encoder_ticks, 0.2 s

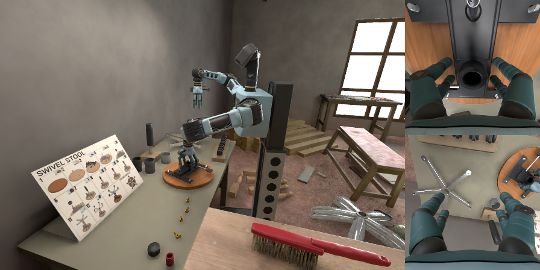R joints 147 70 -124 119 -65 99 136, 376 -290 389, 0 0 -100, 0 100 0, 96, tips 19 -56 132, 19 55 133, -19 55 133, -19 -55 133. L joints 77 23 -106 100 -106 73 51, 396 44 69, 0 2 -100, 86 -50 -1, 69, tips 19 43 131, 19 -43 131, -19 -43 131, -19 42 131. Torso joints 652. Base. Camera 227 1143 670, 7 -94 -34, -100 -8 2
3720,2840,636,3403,1313,3176,3593,96,19,-56,132,19,55,133,-19,55,133,-19,-55,133,2922,2314,843,3188,837,2876,2626,69,19,43,131,19,-43,131,-19,-43,131,-19,42,131,652,0,0,2048

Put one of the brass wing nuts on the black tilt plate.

3721,2840,636,3403,1313,3177,3593,94,19,-54,131,19,54,132,-19,54,132,-19,-54,132,2957,2331,869,3227,870,2912,2633,69,19,43,131,19,-43,131,-19,-42,131,-19,41,131,652,0,0,2048
